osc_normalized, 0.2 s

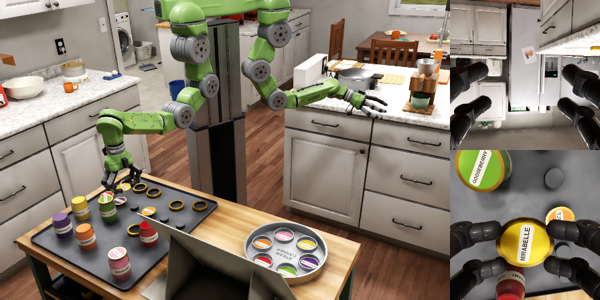R 221 -570 140, 0 1 -100, -26 96 1, 35, tips 18 -26 130, 18 25 130, -18 25 130, -18 -24 130. L 329 635 166, 77 54 -35, -57 82 0, 67, tips 18 42 147, 18 -42 147, -18 -42 147, -18 42 147. Base. Camera 1420 -846 883, -77 44 -46, 52 85 -5

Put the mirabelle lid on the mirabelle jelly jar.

[-0.188, -0.245, -0.004, -0.003, 0.001, -0.133, 0.68, 0.000, 0.000, 0.000, 0.000, 0.000, 0.000, 0.000, 0.000, 0.000, 0.000, 0.000, 0.000, 0.000, -0.003, 0.002, 0.000, 0.000, 0.000, -0.07, 0.000, 0.000, 0.000, 0.000, 0.000, 0.000, 0.000, 0.000, 0.000, 0.000, 0.000, 0.000, 0.000, 0.000, 0.000]
